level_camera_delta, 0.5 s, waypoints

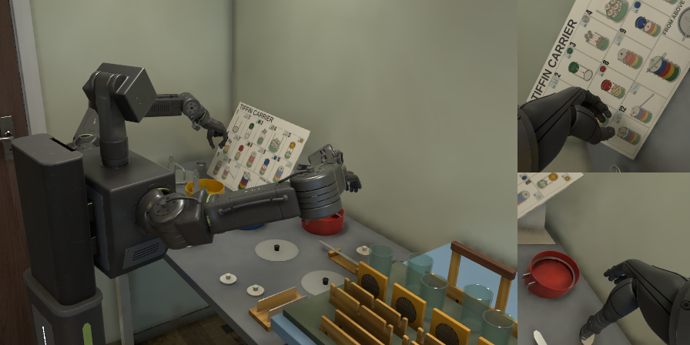R 243 661 1438, 12 98 17, 57 -21 80, 81, tips 13 -10 103, 18 89 104, 3 90 105, -11 90 102, -24 88 86. L -139 679 1906, -2 97 23, -94 6 -33, 14, tips 12 -26 105, 20 -53 105, 5 -53 105, -8 -34 55, -18 -33 50. Base. Camera 820, 1 38 93, 100 -2 0

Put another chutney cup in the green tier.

R500500500 L452532603504476503501t500500500i500500500m500500500r500500500l500500500 B500500500
